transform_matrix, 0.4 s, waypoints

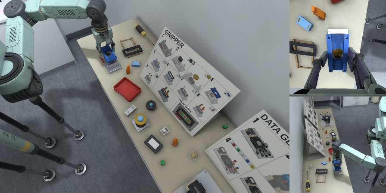R 555 242 95, 0 1 -100, -96 -30 0, 55. Base. Camera 593 -457 784, 12 48 -87, 97 -23 0
matrix: 0.296 -0.955 0.001 0.555 -0.955 -0.296 0.008 0.242 -0.007 -0.003 -1.000 0.095; gripper: 0.055
base: 0.000 0.000 0.000

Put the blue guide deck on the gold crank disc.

matrix: 0.296 -0.955 -0.007 0.555 -0.955 -0.296 0.007 0.241 -0.009 0.004 -1.000 0.089; gripper: 0.042
